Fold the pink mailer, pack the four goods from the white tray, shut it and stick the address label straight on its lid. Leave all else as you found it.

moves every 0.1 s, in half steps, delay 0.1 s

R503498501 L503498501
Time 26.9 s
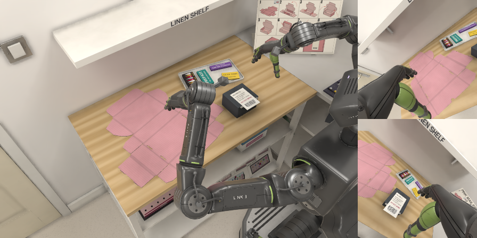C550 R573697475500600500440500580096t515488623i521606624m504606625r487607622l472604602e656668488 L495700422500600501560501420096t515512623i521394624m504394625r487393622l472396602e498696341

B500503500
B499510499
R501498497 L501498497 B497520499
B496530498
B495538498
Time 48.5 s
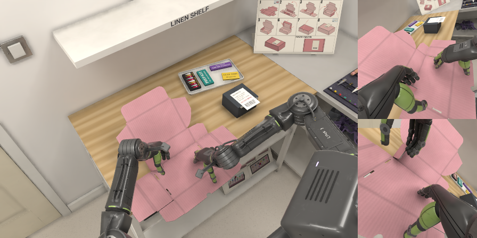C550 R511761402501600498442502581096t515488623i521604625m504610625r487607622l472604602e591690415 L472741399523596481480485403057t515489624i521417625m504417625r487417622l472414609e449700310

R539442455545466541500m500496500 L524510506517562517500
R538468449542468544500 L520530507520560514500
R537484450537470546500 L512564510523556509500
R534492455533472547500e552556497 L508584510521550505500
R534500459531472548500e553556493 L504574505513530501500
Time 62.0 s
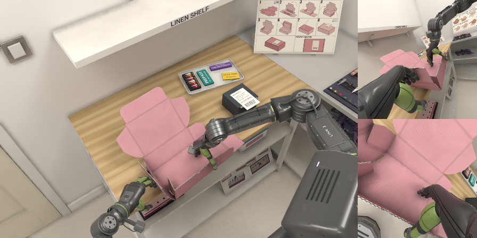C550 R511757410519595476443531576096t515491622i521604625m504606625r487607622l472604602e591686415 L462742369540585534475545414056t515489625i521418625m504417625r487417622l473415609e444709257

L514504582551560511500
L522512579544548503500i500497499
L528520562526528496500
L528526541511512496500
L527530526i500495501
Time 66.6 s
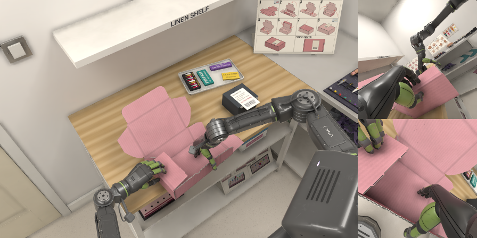C550 R511757410518595475442531575096t516491623i521604625m504607625r487607622l472604602e591687415 L467747389552572545444569454026t515468623i521428626m504426625r487431622l473433609e452727289

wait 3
R500500500500500500500 L500500500500500500500
hold
Lr500502499
R504500499 Lt500499500i500505499m500502500r500501500
Rm500501500 Lr500501500
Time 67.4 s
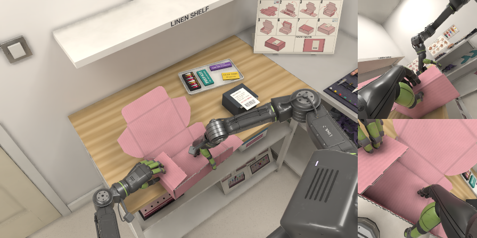C550 R510757410518596476441529575096t515491622i521604625m504605627r487607622l472604602e591687415 L467746389554571546445570455024t515468623i521430625m504428625r487434622l473433609e452728289

R504504499m500501499 L502506499l500501500
R507512495493500494500 L503512497493498505500t500498500r500501500
R510520492490500491500t501501501 L503518497492498507500
R512520491 L500518496
L500518496493500505500i500506499
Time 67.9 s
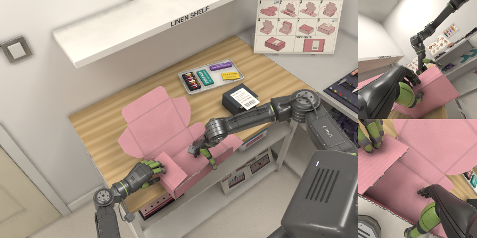C550 R511757410519595475442532575096t515491623i521604625m504607625r487607622l472604602e591687415 L467746389552572545445569454023t515467623i521430625m504428625r487434622l473433609e452727289

Lm500504499
Rm500498502
Rm500497502
hold
Rt500501500
Rm500496503
hold
R509496495t500507503i500489501m500486502r500489500l500492504 L500518494
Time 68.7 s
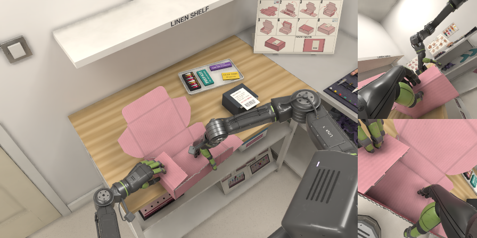C550 R511757410519595475442531575096t516491623i521604625m504608624r487607622l472604602e591687415 L467746389552573545444569453023t515466623i521430625m504427625r487433622l473433609e452727289

R507450495t499506502i500488501m500486501r500488500l500491505 L499522492
R501404508493504503500t499504501i500488500r500489500 L499522492494498502500
R494386530491508516500t500498499i500491499m500490499r500488500l501493503e536454504 Lt500507501i500504500m500506500r500499499l500497500
R491396550488512530500i500491500m500489500r500488500l501491503 Li500505500m501508500
R489418560486516535500t500507501i500498500m500499500r500494500l500494502 Li500506499m501510499
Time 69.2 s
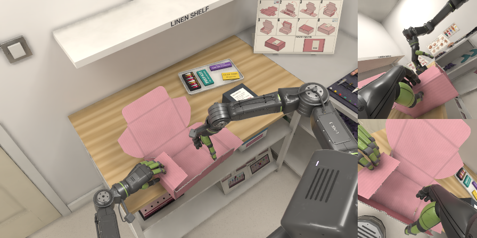C550 R510739413512594469442532575080t515495624i521588625m504590625r488590622l472593608e595680415 L467747389552572545445569453027t515469624i521428626m503425626r487432622l473432609e452728289

R493460539491510523500t500523501i500493500m500498499r500497500l500495501 Li500507498m501512498
R498490511t500512500i500498500m500496500r500498500l500497500 Li500508498m501514497
Rt500507499m500495500 Li500508499m501515497
R499498498t500497499i500498500m500498500 L499498498500500500500m501516496
Rt500512499i500492499m500495499 Li499508499m501517496
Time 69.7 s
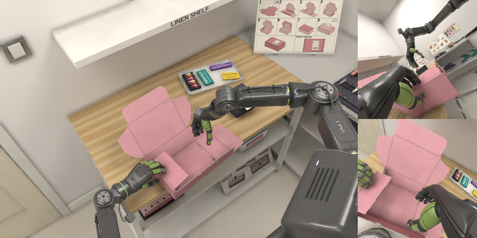C550 R508731419497593464443528577059t515509625i521583625m504584625r488583622l473586609e601680416 L467746389553572546445570454029t515473624i521431626m504427627r487432621l473431609e452728289

Rt501525497i500486499m500492499 Lm500514496
Rt502529495i500486498m500491499
Rt502524494 Li500500499
Rt499486502i500509501m500503501r500496500l500497500 Li500499500m500508497
Rt498474504i500516502m500508501r499500500l500499500 Li500497500
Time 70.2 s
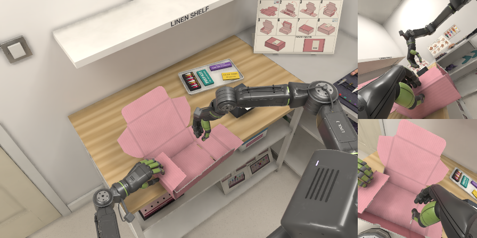C550 R508731419497593464443528577017t517539620i521567624m504575624r488583622l473585609e601680416 L467745389553571547446571455022t515474624i521438624m504435625r487432621l473431609e452728289

R491470531493510520500r500501500l500501500 L500520494493498505500i500496501m500507497
R476426582481524552500l500502500 L498534490489498506500
R470408612474532568500 L498538488489498506500m501508497
R470420612471534565500 Li501500500m501511497
R464434603470536561500e501532502 L500528494491500505500m501514496
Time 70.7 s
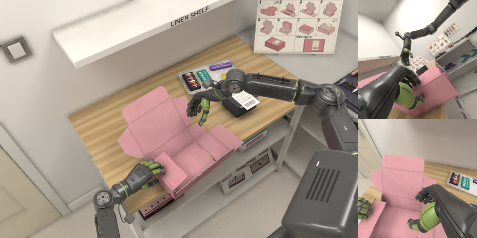C550 R501716436459579455447520583057t515511624i521583626m504583625r488583622l473586609e607684417 L467747389552572546445570453030t515473624i521430626m503427626r487432621l473431609e452728288

R456442598467538560500e481530501 Lm501516495
R449456592469536553500 Li500504499m501518495
R445472585473534547500 Li500505499m501519495
R439508575476532539500 Li500506499m501520494
R435554565481530529500 Lm501521494
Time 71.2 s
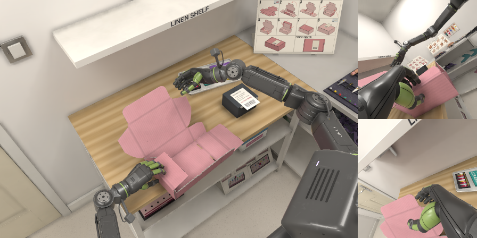C550 R487702461416536458465523591057t515511624i521583626m504583625r488583622l473586609e600692416 L467747389552572546445569453030t515473624i521430626m504427626r487432621l473431609e452728288

R436568533487522518500 Li500506499m501522493
R437546492 Li499506499m501523493
R442518466 Li499507499m501523492
R452502458 L500528489m501524492
R480484454503498503500e514488508 Lm501524491
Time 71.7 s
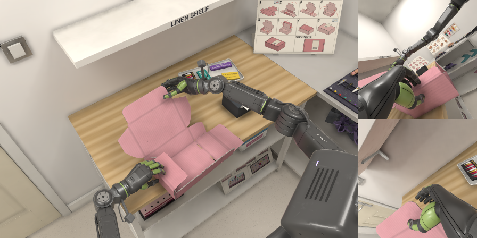C550 R471713464409523466473527592057t515511624i521583626m504583625r488583622l473586609e583701411 L467746389552572546445570454028t515473624i521432626m504429626r487432621l473431609e452728288

R517466449505492507500e559482520 Lm500524491
R546460446509486512500
R555462443512480515500 Lm500523491
R557468442515476518500 Lm501522491
R559474441514476520500 Lm501521491
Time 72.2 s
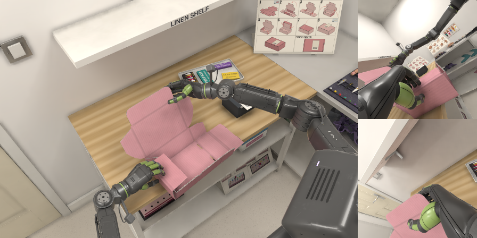C550 R478705450411518458461517590057t515511624i521583626m504583625r488583622l473586609e597700415 L467747389552572546445569454024t515473624i521435625m504433625r487432621l473431609e452728288

R561480440512476519500 Li500501499
R560486439513474518500i501499500
R560492439515474516500 Li501500500
R558496439516474513500 Li501499500m502520492
R543496456512480510500
